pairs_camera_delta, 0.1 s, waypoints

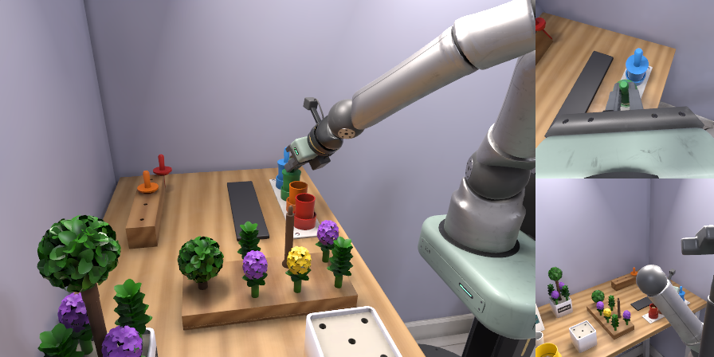R 61 -31 925, -43 38 82, 81 -24 53, 13. Base. Camera 462, 1 -90 -43

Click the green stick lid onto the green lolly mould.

position x=-2 y=+10 z=+7 rotation rx=-0.9 ry=+0.3 rz=+0.2 grip=-13 | base forward=+0 left=-1 turn_left=+0.0
